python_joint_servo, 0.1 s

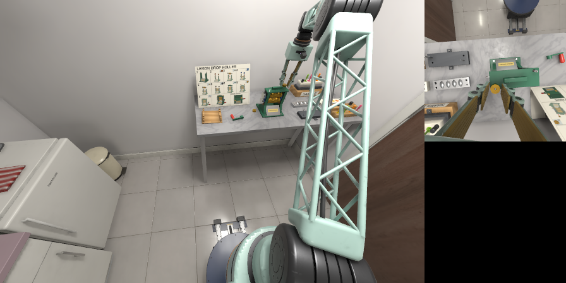R joints 24 58 49 0 73 168, 977 -427 214, 0 0 -100, 21 98 0, 37. Torso joints 166. Base. Camera 57 201 741, 64 -8 -76, -12 -99 0
arm.servo_j([0.425, 1.016, 0.852, 0.002, 1.274, 2.931])
arm.gripper.move(0.037)
torso.move(0.166)
base.move(0.000, 0.000, 0.000)

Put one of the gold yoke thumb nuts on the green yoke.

arm.gripper.move(0.041)
